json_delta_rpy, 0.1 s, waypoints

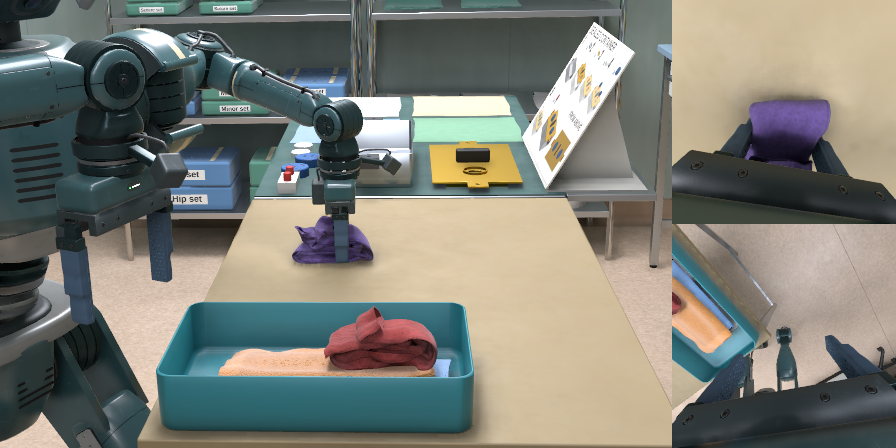R 349 -170 205, 0 -1 -100, 6 -100 1, 109. L 199 486 14, 1 0 -100, 50 -87 1, 67. Base. Camera 1017 -852 576, -50 81 -32, 85 52 -3

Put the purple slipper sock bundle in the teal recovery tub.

{"right": {"position": {"x": 0.1, "y": 1.3, "z": 0.1}, "rotation": {"roll": -0.1, "pitch": 0.0, "yaw": 0.7}}, "left": {"position": {"x": -0.3, "y": 0.3, "z": -2.1}, "rotation": {"roll": 0.3, "pitch": 0.5, "yaw": 0.3}, "grip": 0.58}, "base": {"forward": -0.1, "left": 0.2, "turn_left": 0.0}}
